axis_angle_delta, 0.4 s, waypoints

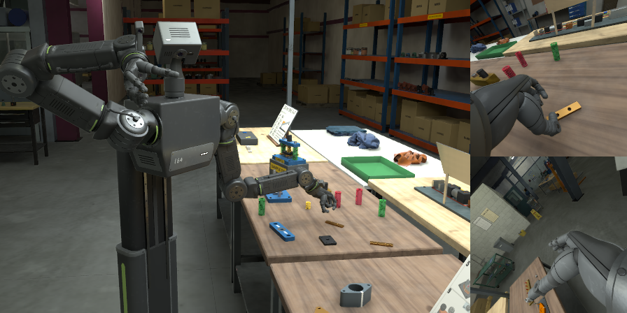R 381 -365 642, 96 14 -23, 6 -95 -30, 81, tips 13 -10 103, 18 89 104, 3 90 105, -11 90 102, -24 88 86. L 303 630 52, 39 -5 -92, -11 -99 0, 18, tips 14 -18 91, 14 -61 91, 5 -37 63, -9 -33 55, -18 -33 50. Base. Camera 1108 -1033 714, -60 76 -23, 79 62 0

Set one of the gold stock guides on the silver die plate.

right position: 0.0 0.0 0.0
left position: 0.5 -0.1 -5.6; rotation: 0.80 0.19 0.57 0.2; gripper: 1.9; thumb: 0.0 0.1 0.0; index: 0.0 0.0 0.0; middle: 0.0 0.0 0.0; ring: 0.0 0.0 0.0; little: 0.0 0.0 0.0
base: 0.0 0.0 0.0
